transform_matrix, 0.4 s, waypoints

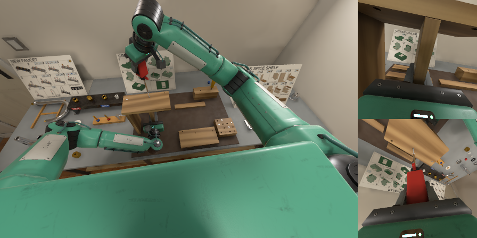R 596 89 452, 37 37 -85, -71 71 0, 42. L 559 85 152, 100 0 4, 0 -100 -1, 18. Base. Head -9 58. Camera 125 -9 762, 52 -8 -85, -15 -99 0
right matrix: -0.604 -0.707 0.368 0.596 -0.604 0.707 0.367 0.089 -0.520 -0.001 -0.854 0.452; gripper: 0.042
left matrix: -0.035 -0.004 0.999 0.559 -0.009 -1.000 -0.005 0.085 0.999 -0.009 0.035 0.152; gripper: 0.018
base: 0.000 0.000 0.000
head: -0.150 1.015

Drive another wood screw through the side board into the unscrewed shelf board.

right matrix: -0.603 -0.707 0.369 0.596 -0.604 0.707 0.368 0.089 -0.521 -0.002 -0.853 0.468; gripper: 0.032
left matrix: -0.041 -0.004 0.999 0.560 -0.021 -1.000 -0.005 0.085 0.999 -0.021 0.041 0.152; gripper: 0.000
